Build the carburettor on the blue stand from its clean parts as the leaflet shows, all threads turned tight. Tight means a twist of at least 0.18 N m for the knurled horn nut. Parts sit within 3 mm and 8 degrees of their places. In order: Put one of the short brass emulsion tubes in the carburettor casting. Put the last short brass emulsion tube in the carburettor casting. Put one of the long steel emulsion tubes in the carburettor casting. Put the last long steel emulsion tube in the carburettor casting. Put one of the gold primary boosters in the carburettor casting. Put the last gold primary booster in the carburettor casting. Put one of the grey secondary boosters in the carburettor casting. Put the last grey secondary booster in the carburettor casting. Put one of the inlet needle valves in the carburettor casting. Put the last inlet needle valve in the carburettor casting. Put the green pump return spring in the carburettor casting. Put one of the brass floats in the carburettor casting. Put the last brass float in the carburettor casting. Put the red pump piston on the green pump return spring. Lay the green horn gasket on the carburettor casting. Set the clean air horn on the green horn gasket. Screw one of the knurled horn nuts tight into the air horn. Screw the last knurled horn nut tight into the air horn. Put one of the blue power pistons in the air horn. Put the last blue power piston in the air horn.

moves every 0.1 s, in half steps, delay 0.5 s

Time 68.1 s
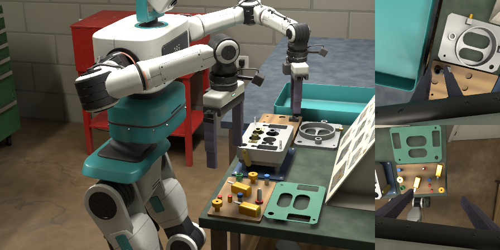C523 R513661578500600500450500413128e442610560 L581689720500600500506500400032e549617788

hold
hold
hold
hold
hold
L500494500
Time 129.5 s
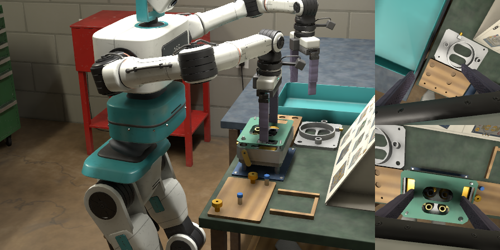C523 R549676647500600500468500405125e498606591 L585666715500600500526500403128e551609781

hold
R500500500500500500510
hold
hold
R500490500 L504506494
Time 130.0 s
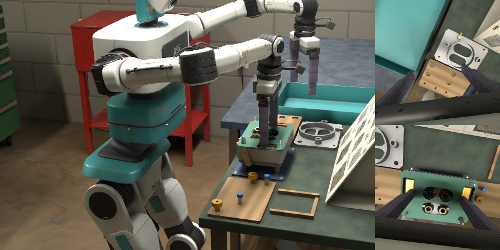C523 R549679647500600500468500405125e499607590 L585666715500600500526500403128e551609781

R500474500 L507514483
R498462492500498500500 L512530467
R494458483500496500460 L521548449
R485462458500494500460e471480474 L524560438
R474472428500492500460e453486452 L524566434e522520437
R467482409500490500460 L524564436e518518439
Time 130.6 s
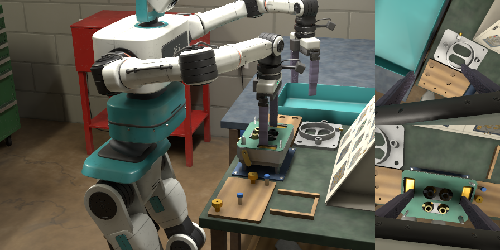C523 R549677647500600500468500405128e499607590 L585667714500600500526500403128e551609781

R464488404500490500460 L521558444
R463492402499492503460 L515550463
R463496402499492503462 L507536483
R463498402498492501500 L503518496
R462498400498492501500e428512460 L500506500
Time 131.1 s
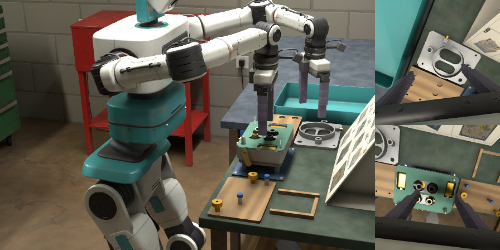C523 R544667635500600500473500404088e492602584 L591682699499600500526500403128e557613767

R463500402500490500500e429510467
R463500402500490500500
R466500403498492501500
R465502406498492501500
R472502422498492501500
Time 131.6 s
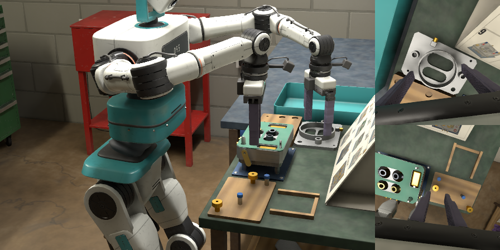C523 R534666607500600500482500402037e472606569 L594692692500600500526500403128e559618758

R480502447498492501500
R490502471498494501500
hold
hold
R500500500
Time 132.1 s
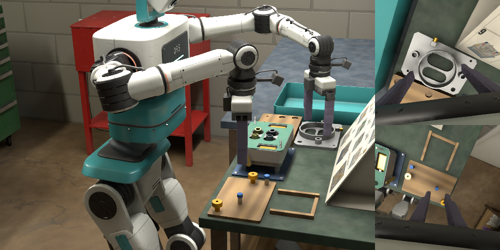C523 R523666581500600501490501400037e453611561 L594692692500600500526500403128e559618758

hold
L500502500
L500512500
L500520500
L500522500
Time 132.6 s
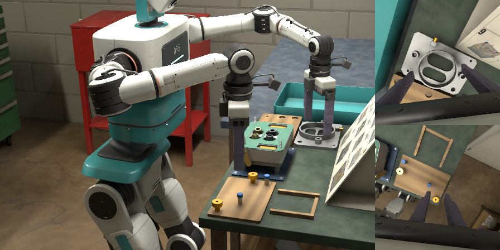C523 R521666575500600500494500400037e449613560 L593692692500600500526500403128e559618758

L500520500
L500512500
hold
hold
L500500500500500500460
L500500500500500500460
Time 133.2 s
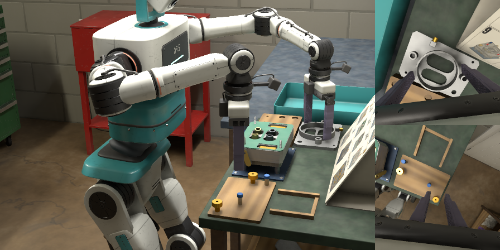C523 R521666575500600500494500400037e449613560 L593696692500600500526500403128e559620758

L500500500500500500460
hold
L500500500500500500460
L500500500500500500490
L500496500500500500490
L500480500500500500490
L500458500
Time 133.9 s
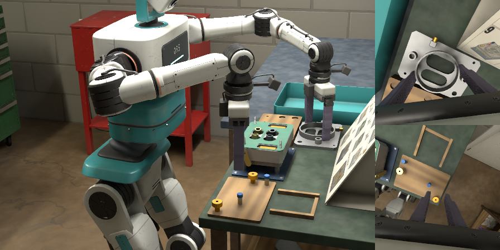C523 R521666575500600500494500400037e449613560 L593697692500600500526500403111e559621758

L497428495
L491406491e495456498
L482400482e494450492
L473406473e493454486
R500500500 L460418462e494460479
L449430454e494466471
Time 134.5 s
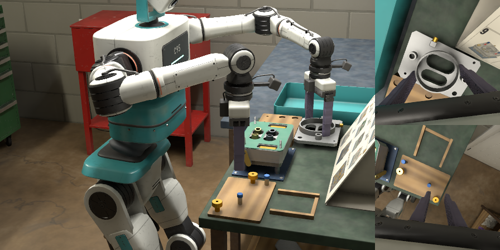C523 R521666575500600500494500400037e449613560 L593692692499600500526500403112e559619758

L442444444e493470465
L438456440e492472459
L434468437e493478456
L431478436e492484454
L429490435e492490450
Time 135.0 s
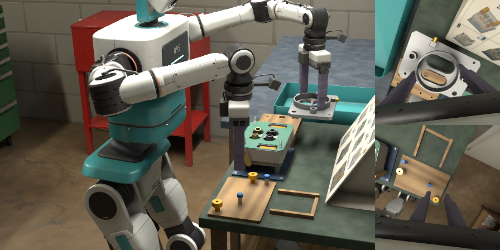C523 R521666575500600500494500400037e449613560 L586667685500600500526500403112e557607755

L430498433e490490445
L431506434e488492446
L431514436e488498446
L439524442e489506447
L448530450e490510454
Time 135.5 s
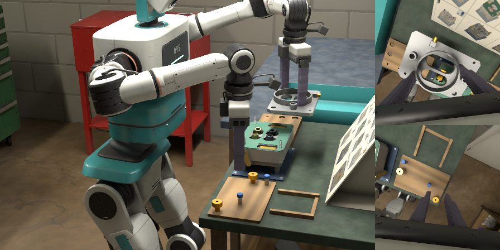C523 R521666575500600500494500400037e449613560 L567659668500600500526500403112e555601743

L467528470e494512471
L484522486e499510489
L496510497e501506497
Le500500500
hold
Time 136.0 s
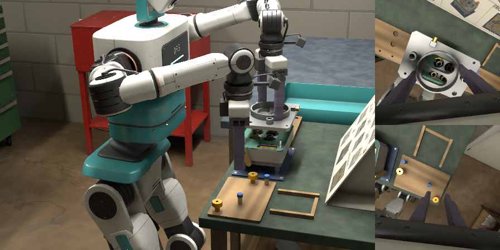C523 R521666575500600500494500400037e449612560 L549664651500600500526500403112e552600727

L500496500
hold
hold
hold
hold
L499498503
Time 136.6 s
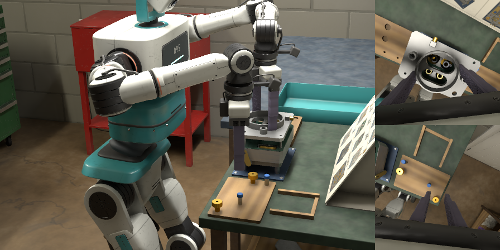C523 R521666575500600500494500400037e449613560 L546668648500600500526500403112e551603723

L499500503
L500502500
L500504500
L500506500
L500508500
L500508500
L500506500
L500506500
L498506501
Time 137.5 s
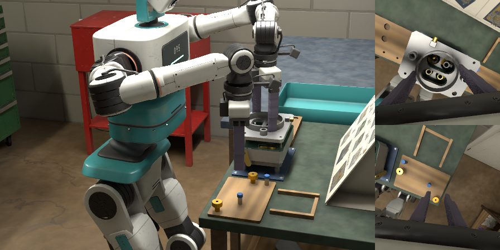C523 R521666575500600500494500400037e449613560 L545669648500600500526500403112e552603723

L498508501
L500508500
L500506500
L500504500
hold
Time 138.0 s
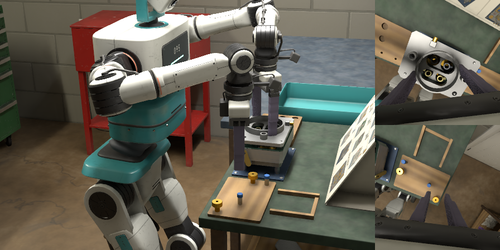C523 R521666575500600500494500400037e449613560 L546672648500600500526500403112e552605723

hold
L500500500500500500516
hold
hold
hold
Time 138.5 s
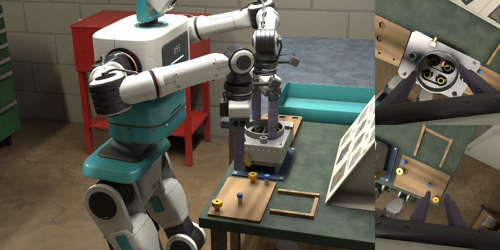C523 R521666575500600500494500400037e449613560 L545675648500600500526500403112e553606723

R497502499500502500500 L498498501
R487512500500508500500 L498484501
R471526501500516500500 L502470504
R454548503500524500500 L508460516e498476519
R445568501500528500500 L514460536e503474537
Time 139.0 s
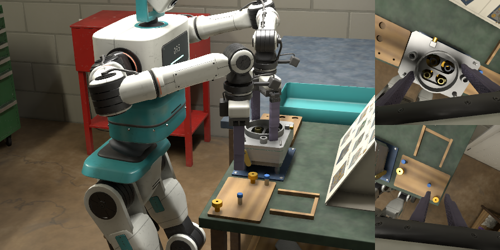C523 R521666575500600500494500400037e449612560 L546675648500600500526500403128e553606723

R452578502500524500500 L525468561e511484562
R468576503500518500500 L536478583e516492584
R486556503 L539488594e514498594
R496534500500504500500 L538494597e509504592
L538498595e503508593
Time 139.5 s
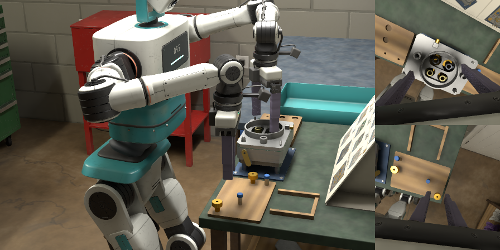C523 R514675576500600500479500402037e443616559 L547668650500600500526500403128e552603724

R500504500 L539500594e497510591
L540502596e492512590
L540504596e487514585
L539504594e482516583
L539506594e477518579
